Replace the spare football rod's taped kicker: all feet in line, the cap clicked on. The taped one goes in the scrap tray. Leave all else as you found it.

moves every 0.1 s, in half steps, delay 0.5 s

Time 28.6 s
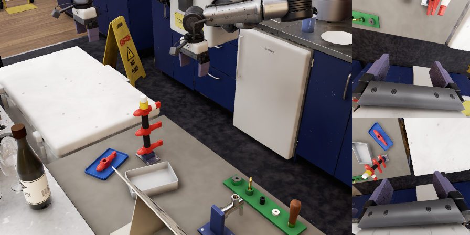C533 R417639600500600500439500580094e416607681 L516658566500600500439500580094e597601563

hold
B500504502
B500514508
B500528517
B500542526
B501553532
B503561536
B504565539
B506566540
B507562538
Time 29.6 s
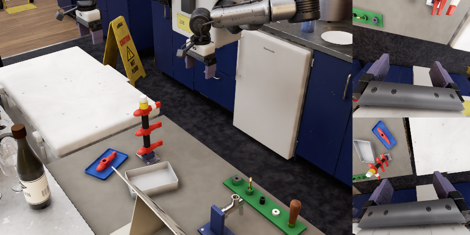C533 R424639591500600500437500578094e419607674 L524659560500600500437500578094e603601560

B508555534
B508545528
B507533521
B504520512
hold
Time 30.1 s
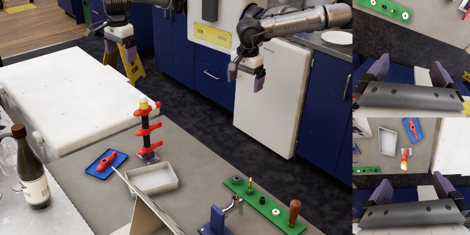C533 R458639552500600500427500569094e441607635 L561658534500600500427500569094e637601545

hold
hold
hold
hold
hold
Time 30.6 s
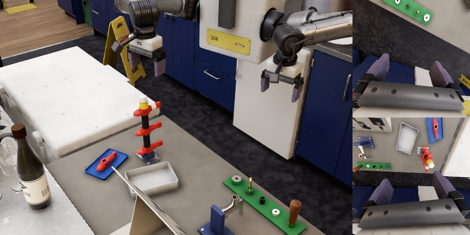C533 R479639529500600500422500563094e457607608 L583658520500600500422500563094e661601536

hold
hold
hold
hold
L503500497500498500500
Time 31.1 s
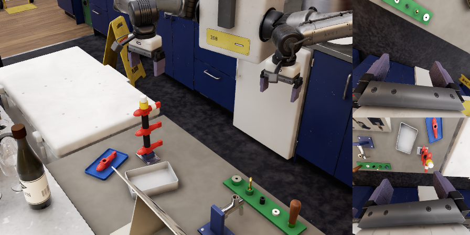C533 R478639530500600500422500563094e457607608 L582658520500600500422500563094e661601537

L507502494500496502500
L512504491501494504500
L516504490501492504500e518516508
L520506487501490504500e521518509
L521510485503490505500e525524510
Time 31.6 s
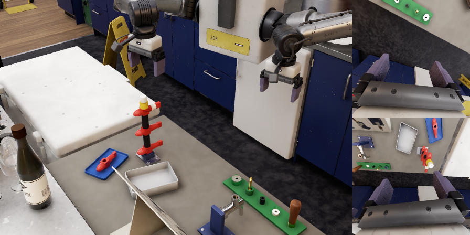C533 R478639530500600500422500563094e457607608 L582658520500600500422500563094e661601536

L521514485504488507500e529536509
L521516485504488507500e529544508
L521520485504488509500e529552508
L519526485506488509500e526556506
L515530486509488510500e521564503
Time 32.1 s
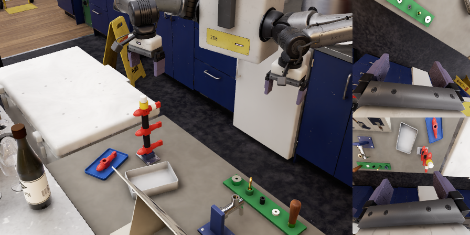C533 R478639530500600500422500563094e457607608 L586660518497600501418497557094e665605538

L507534488509488510500e516566500
L498538490509490510500e509568496
L490540494511494510500e502574489
L481542496511498510500
L468542497511500510500e483578479
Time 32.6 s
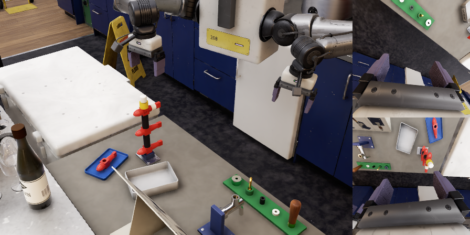C533 R478639530500600500422500563094e457607608 L591665514489599505413488548094e672617540

L459542500510502508500e471576474
L445538503508506508500e460570469
L438534507508510506500e450562465
L431530511505512505500e442554463
L425524512502514501500e435544460
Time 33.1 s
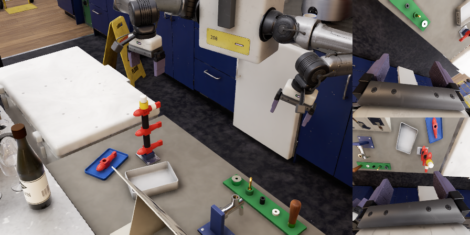C533 R478639530500600500422500563094e457607608 L589675512479597513412476541094e674635538

L421518513502516500500e428532458
L419514515500518498500e424522457
L420508517497518497500e422514459
L422502519493520496500e421504462
L426496518490520494500e419492464
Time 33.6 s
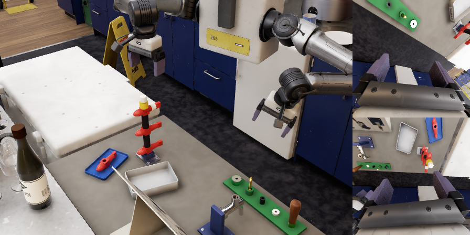C533 R478639530500600500422500563094e457607608 L574684513475595521417468545094e663652530

L432494516490518492500e422482467
L436492515488518493500e423478471
L442490514488516493500e430472476
L449490512486514491500e431468480
L457488510486514491500e440466484
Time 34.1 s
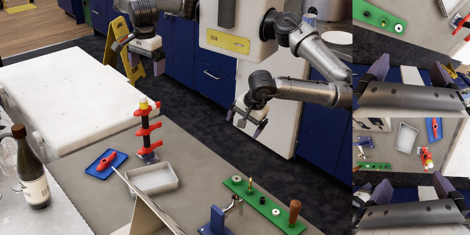C533 R478639530500600500422500563094e457607608 L553686517481596522425472560094e643657519

L463488509486512491500e450468487
L466488506486510493500e454468490
L472490505488508495500e459468493
L478490503488508495500e470474495
L484492502491506496500e477480497
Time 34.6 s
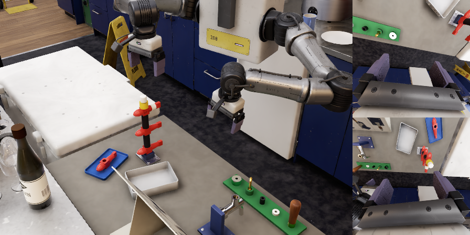C533 R478639530500600500422500563094e457607608 L538684520492599513432485572094e624651512

L490494502493504496500e483482498
L494496501
hold
hold
hold
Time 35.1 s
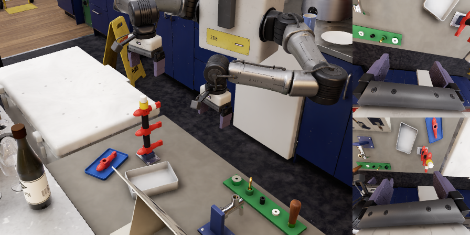C533 R478639530500600500422500563094e457607608 L531681522498600502439497579094e613643509

R501512514500502500460
R504526532500506500460
R506544552500510500460
R510556566500514500500
R510564574500516500500
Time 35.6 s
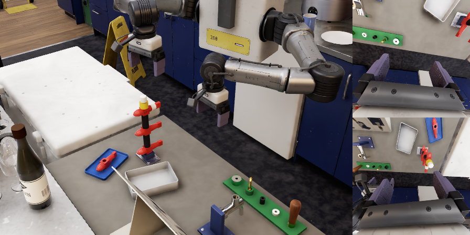C533 R478639530500600500422500563094e457607608 L529681522500600500439500579094e610641509

R510564576501516498461
R511564578501516498500
R510562574502514500500
R509554564500512500500
R508544551500510500500
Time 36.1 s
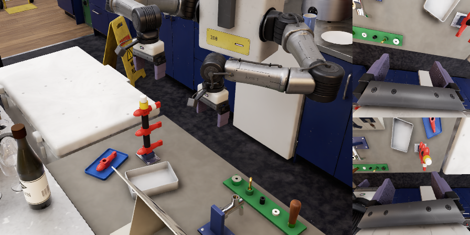C533 R479649541499600499427500569081e449610615 L530681522500600500439500579094e610641509

R505532538502508500500
R504522526502506500500e491502514
R501510512
R501502504
hold
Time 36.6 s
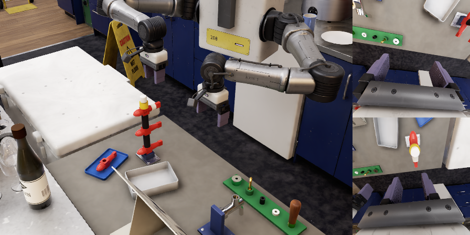C533 R481664559500600499437500577046e437616627 L530681522500600500439500579094e610641509

hold
R500500500
hold
hold
R485506487
R467514475
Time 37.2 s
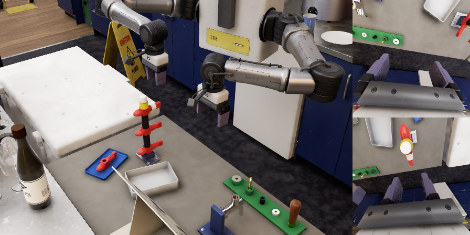C533 R482668564500600500439500580046e435617630 L530681522500600500439500579094e610641509

R447526461
R442538456498500500500
R457550467
R479554482
R495546495
R498532499
R498516500
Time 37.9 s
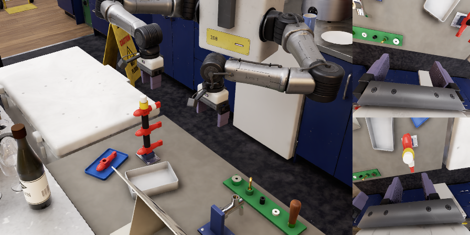C533 R476671559500600500439500580046e435620629 L530681522500600500439500579094e610641509

hold
hold
hold
R502498500500500500460 L500500500500500500460
R500498500500500500460
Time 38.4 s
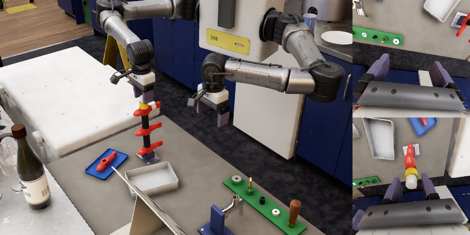C533 R470682555500600500439500579046e434627628 L530681522500600500439500579094e610641509

R500500500500500500460
hold
R500500500500500500460
R500500500500500500466
hold
hold
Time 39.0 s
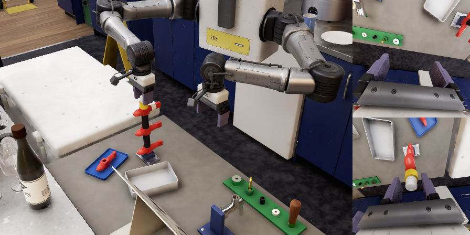C533 R470683555500600499439500579046e434627628 L530681522500600500439500579091e610641509

R500494500
R500484500
R500474500
R500464500
R496470509
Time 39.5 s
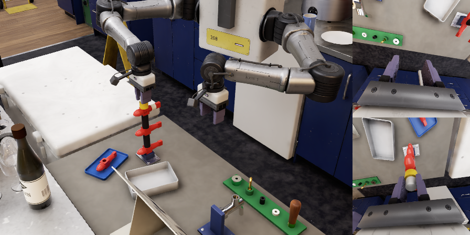C533 R470683555500600500439500580023e434627628 L530681522500600500439500579054e610641509

R490470525e490478525
R479490548e478484546
R469524569
R467558578 L489498507
R472576573 L473496517
R476586561 L449494529
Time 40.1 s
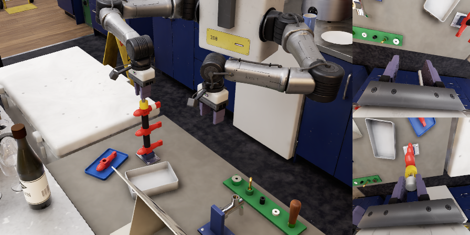C533 R470677555500600499439500579023e434624629 L530681522500600500439500579054e610641509

R478594553 L427492540
R482600544 L413492550
R485604539 L406490556
R486604534e495546522 L406490556e394490521
R485604532 L406490554e399484526
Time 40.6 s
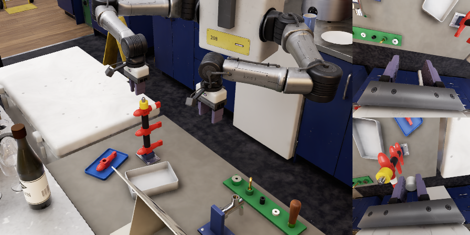C533 R462687573500600499439500580023e426629646 L526680524500600500439500579054e604641509

R485602532e499534513 L406490554e399488533
R488604534e502554516 L404488556e400492538
R489598529e505554511 L404488556
R492600525 L406492554
R495584514 L415502549
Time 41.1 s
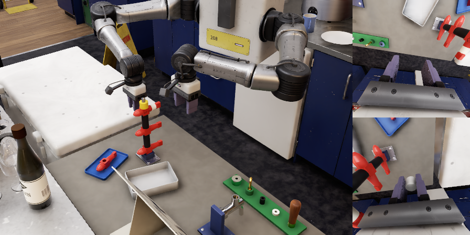C533 R458713583500600500439500580023e423642653 L503678537500600500439500579054e578639513

R497570505 L427524540
R499552502 L451546528
R500534502 L479560513
R500518500 L496556501
L501542498
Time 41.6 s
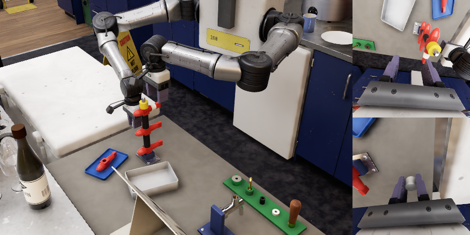C533 R455736590500600500439500579023e424653656 L481675549501600500439500579054e558637522

L500522498
L500510500
hold
hold
hold
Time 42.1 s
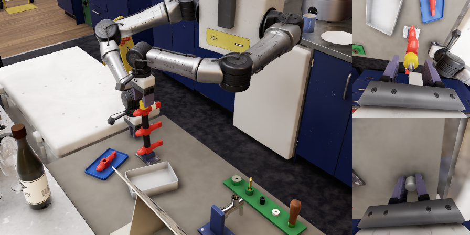C533 R455749591500600500439500580023e426660654 L470686555500600500439500579054e548643529

R500502500500500500526 L502500500498500500460
L502500500498500500460
L500500500500500500460
hold
L500500500500500500460
L500500500500500500460
